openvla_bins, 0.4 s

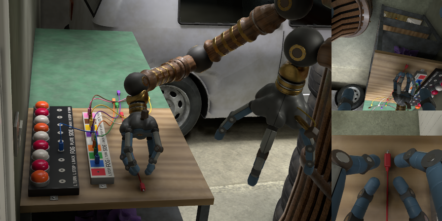R -74 181 1591, 8 95 -31, -84 23 49, 38, tips 0 -28 179, 30 0 179, 0 29 179, -31 0 179. L 231 95 1199, -18 80 57, -36 49 -79, 195, tips 0 110 179, 110 0 179, 0 -110 179, -110 0 179. Base. Camera 885, 10 -90 -42

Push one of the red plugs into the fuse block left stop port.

130 155 115 126 129 128 27 128 134 128 123 128 128 128 122 128 133 128 128 128 128 128 128 128 128 255 128 128 128 128 128 128 128 128 128 128 128 128 128 128 128
